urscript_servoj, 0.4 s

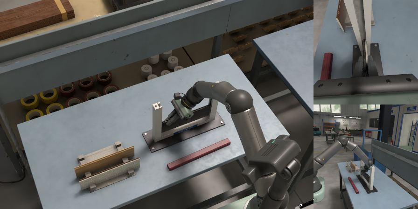R joints -7 43 -6 94 -121 -61 -129, 595 179 868, -2 70 -72, 100 3 1, 10. Torso joints 461. Base. Camera -431 686 2505, 55 -24 -80, -39 -92 1
servoj([-0.1232, 0.7482, -0.1126, 1.6423, -2.1079, -1.0585, -2.2467])
rq_move(233)
set_torso([0.461])
set_base([0.000, 0.000, 0.0000])

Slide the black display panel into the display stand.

servoj([-0.1194, 0.7832, -0.1042, 1.6456, -2.0924, -1.0308, -2.2793])
rq_move(254)
set_base([0.000, 0.000, -0.0001])
